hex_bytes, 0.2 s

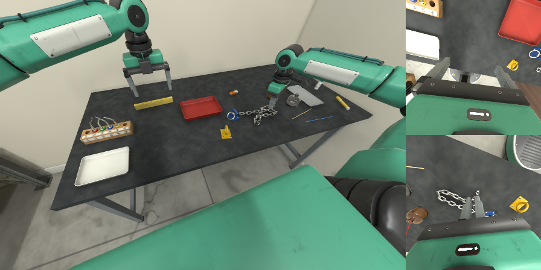R 328 408 517, 7 100 -5, -69 2 -72, 9. L -181 277 443, 0 100 0, 93 0 37, 110. Camera 552, 0 77 63, 100 0 0

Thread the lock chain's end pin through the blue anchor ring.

8478F8A1B7D9794954FFF800800800800800800000
